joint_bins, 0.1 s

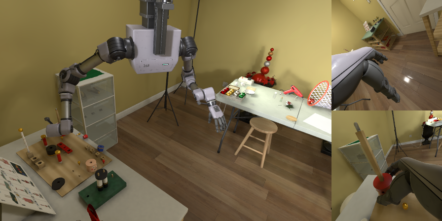R joints -41 50 81 61 -103 -113, -94 -593 69, -67 -38 -64, -49 87 0, 66, tips 15 7 124, 24 87 125, 5 87 125, -11 40 67, -27 38 60. L joints -38 22 132 0 -52 15, 306 344 152, 10 12 -99, -99 6 -9, 96, tips 15 12 123, 26 -105 124, 5 -106 125, -16 -106 122, -40 -102 103. Torso joints 686. Base. Camera 1152 -432 898, -77 37 -51, 39 92 7

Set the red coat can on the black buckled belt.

128 128 128 128 128 128 173 128 129 128 128 127 128 128 128 128 128 128 128 128 128 128 128 128 128 128 128 128 255 128 128 128 128 128 128 128 128 128 128 128 128 128 128 128 128 128 128 128
